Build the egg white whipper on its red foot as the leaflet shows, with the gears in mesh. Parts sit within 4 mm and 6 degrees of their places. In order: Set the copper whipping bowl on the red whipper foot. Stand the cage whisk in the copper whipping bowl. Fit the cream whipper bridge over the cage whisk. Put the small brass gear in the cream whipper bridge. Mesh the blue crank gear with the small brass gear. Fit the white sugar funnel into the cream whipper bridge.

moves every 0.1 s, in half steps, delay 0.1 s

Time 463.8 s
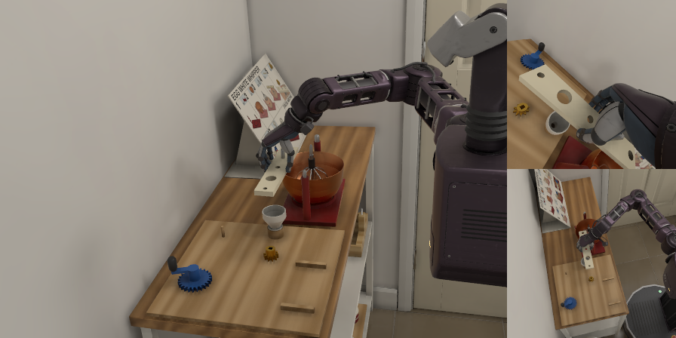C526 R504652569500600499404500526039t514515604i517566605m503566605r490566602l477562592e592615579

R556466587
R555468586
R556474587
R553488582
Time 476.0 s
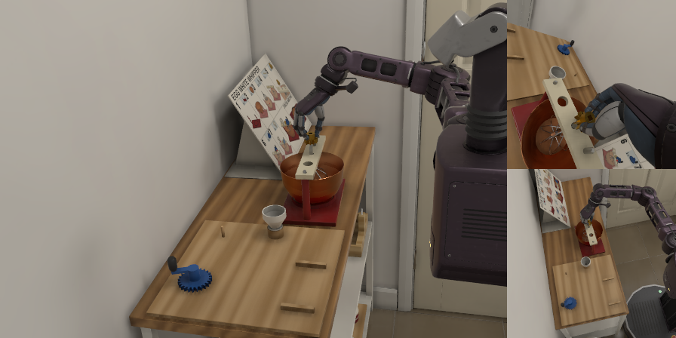C526 R524649601500600500404500473015t513525604i518553605m504553605r489547602l477549592e603616578

R501508497500498504500
R501508497
R501508497
R499508498
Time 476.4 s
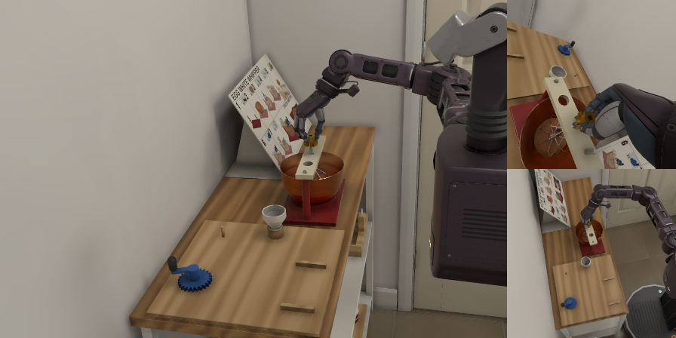C526 R524651601498600500404498472015t513525604i518553605m504553605r489547602l477549592e604617578

R499510498
R499510498
R501508497
R501508497
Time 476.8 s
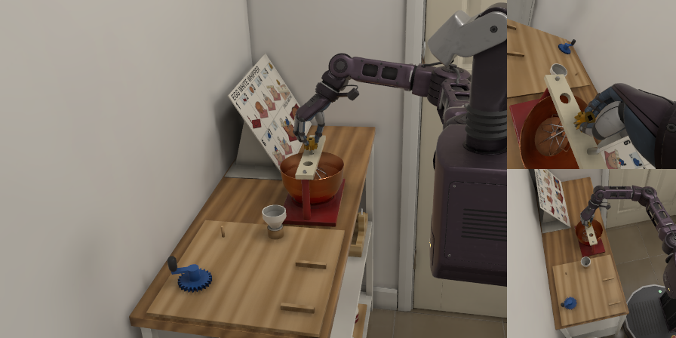C526 R524654601498600500404498472015t513525604i518553605m504553605r489547602l477549592e604617578

R501508497
R501508497
R501508497
R501508497
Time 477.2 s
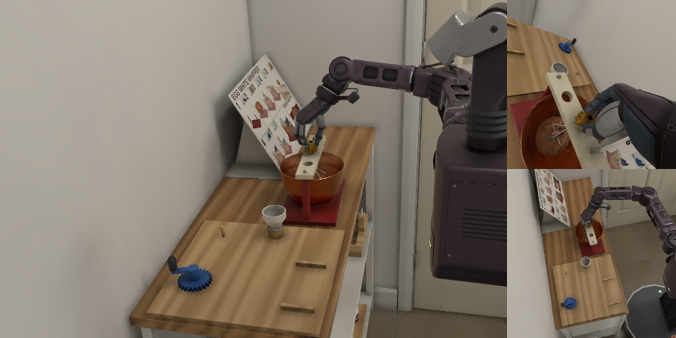C526 R524656601498600500404498472015t513525604i518553605m504553605r489547602l477549592e605617578

R499508498
R499510498
hold
R501502497
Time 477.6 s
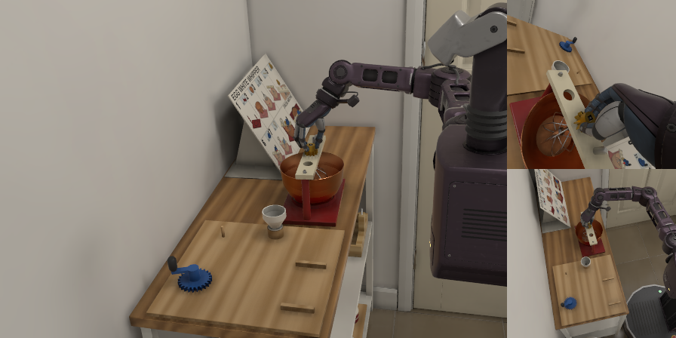C526 R524658601498600500404498472015t513525605i518553605m504553605r489547602l477549592e605618578

R499498498
hold
hold
R501498497
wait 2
Rt501506499i499497499m500498499
Rt499500500i500499500m500499500
Rt500498500i500502500m500502500r500502500l500502500
R501500497t500496500i500504500m500504500r500505500l500505500
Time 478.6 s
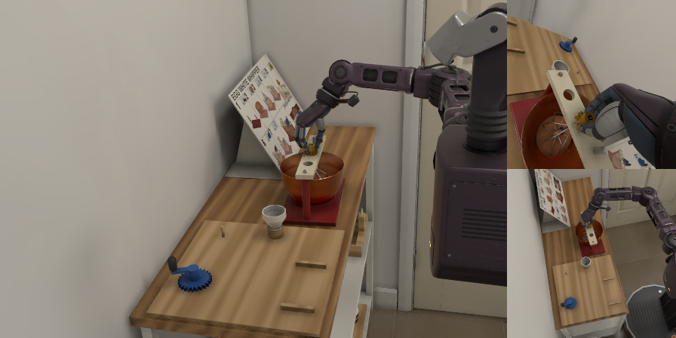C526 R524658601498600500404498472017t513524605i518554606m504553605r489547602l477549592e605618578

Rt500492500i500508500m500509500r500512500l500513500
Rr500510500l500510500
Rt500496500i500504500m500504500r500509500l500508500
Rm500501500r500505500l500505500
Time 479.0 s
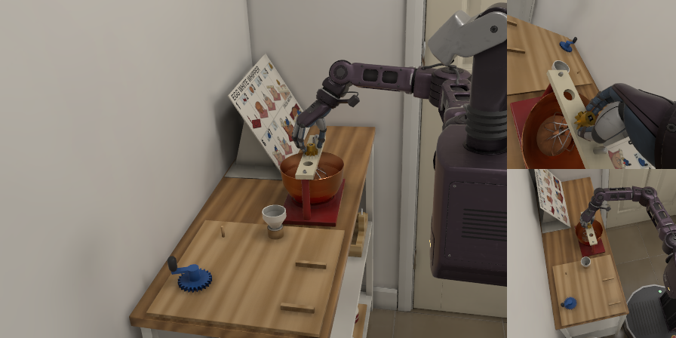C526 R524658601498600500404498472033t512516605i518562606m504562605r489559602l477561592e605618578

hold
hold
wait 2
R498472497t500498500i499503500m500503500r500503500l499503500
R495444491502498499500
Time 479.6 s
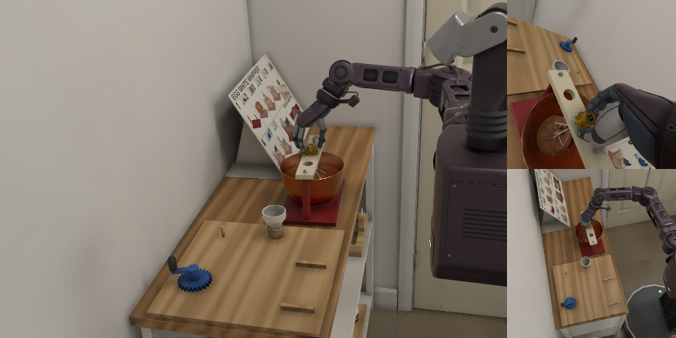C526 R524658601498600500404498472033t512516605i518562606m504562605r489562602l477564592e605618578

R481428476504488500500
R466430458507480500500i500501500
R450460443507472500500
R441492432510466501500
